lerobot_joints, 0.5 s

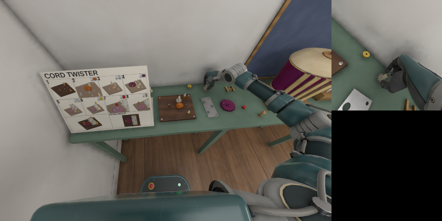R joints 54 57 -64 87 60 -44 17, 634 -281 817, 7 2 -100, 97 24 7, 14, tips 15 27 124, 15 67 125, 7 43 74, -10 40 66, -21 39 60. Torso joints 653. Base. Camera 123 -8 1360, 53 -2 -85, -4 -100 0
{"j1.pos": 54.3, "j2.pos": 57.4, "j3.pos": -63.8, "j4.pos": 86.7, "j5.pos": 60.5, "j6.pos": -44.0, "j7.pos": 17.3, "grip.pos": 14, "thumb_x.pos": 15.0, "thumb_y.pos": 26.5, "thumb_z.pos": 124.3, "index_x.pos": 15.2, "index_y.pos": 67.2, "index_z.pos": 125.1, "middle_x.pos": 6.7, "middle_y.pos": 43.2, "middle_z.pos": 73.7, "ring_x.pos": -10.1, "ring_y.pos": 39.7, "ring_z.pos": 66.0, "little_x.pos": -21.0, "little_y.pos": 38.7, "little_z.pos": 59.7, "t1.pos": 652.7, "forward.pos": 0.0, "left.pos": 0.0, "turn_left.pos": 0.0}

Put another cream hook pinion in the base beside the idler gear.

{"j1.pos": 54.3, "j2.pos": 57.4, "j3.pos": -63.8, "j4.pos": 86.7, "j5.pos": 60.4, "j6.pos": -44.1, "j7.pos": 17.3, "grip.pos": 3, "thumb_x.pos": 15.1, "thumb_y.pos": 34.9, "thumb_z.pos": 124.3, "index_x.pos": 15.4, "index_y.pos": 59.9, "index_z.pos": 125.2, "middle_x.pos": 6.6, "middle_y.pos": 42.9, "middle_z.pos": 73.5, "ring_x.pos": -10.2, "ring_y.pos": 39.8, "ring_z.pos": 65.7, "little_x.pos": -20.6, "little_y.pos": 38.6, "little_z.pos": 59.7, "t1.pos": 652.7, "forward.pos": -0.1, "left.pos": -0.1, "turn_left.pos": 0.0}
